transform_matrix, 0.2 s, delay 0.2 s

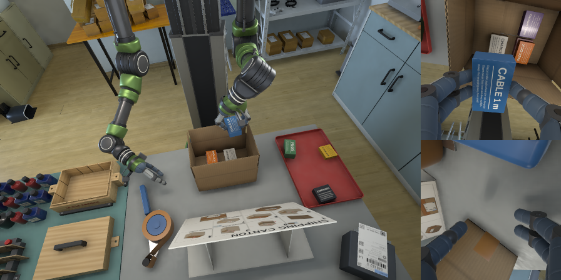R 488 -118 838, 12 63 -77, -63 -55 -55, 60, tips 0 -40 146, 12 38 147, -12 38 146. L 347 179 1022, -13 -3 -99, 32 -95 -2, 40, tips 0 29 145, 12 -28 146, -12 -28 147. Base. Camera 861 216 1611, -59 -15 -79, -11 99 -11
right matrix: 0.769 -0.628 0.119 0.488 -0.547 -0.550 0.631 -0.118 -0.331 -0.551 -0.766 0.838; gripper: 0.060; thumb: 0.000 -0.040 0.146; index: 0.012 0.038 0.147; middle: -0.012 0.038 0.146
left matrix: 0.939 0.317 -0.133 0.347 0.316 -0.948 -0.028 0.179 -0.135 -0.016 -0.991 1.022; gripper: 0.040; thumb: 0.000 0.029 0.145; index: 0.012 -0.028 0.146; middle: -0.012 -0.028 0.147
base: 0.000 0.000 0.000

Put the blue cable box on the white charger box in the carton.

right matrix: 0.769 -0.629 0.119 0.488 -0.547 -0.550 0.632 -0.118 -0.332 -0.550 -0.766 0.839; gripper: 0.061; thumb: 0.000 -0.039 0.146; index: 0.012 0.039 0.147
left matrix: 0.957 0.254 -0.136 0.346 0.252 -0.967 -0.031 0.164 -0.140 -0.004 -0.990 1.016; gripper: 0.025; thumb: 0.000 0.020 0.143; index: 0.012 -0.021 0.144; middle: -0.012 -0.021 0.145
